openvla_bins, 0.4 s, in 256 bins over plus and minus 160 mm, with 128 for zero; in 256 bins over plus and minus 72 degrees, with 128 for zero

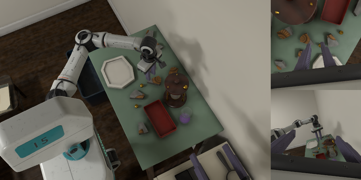R 250 210 904, -35 -79 50, 90 -14 42, 128. L 77 -75 1381, 8 44 89, -63 72 -30, 30. Base. Camera 1370, -8 -44 -89

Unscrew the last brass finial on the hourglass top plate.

128 128 128 128 128 128 255 170 126 76 135 162 197 60 128 128 128
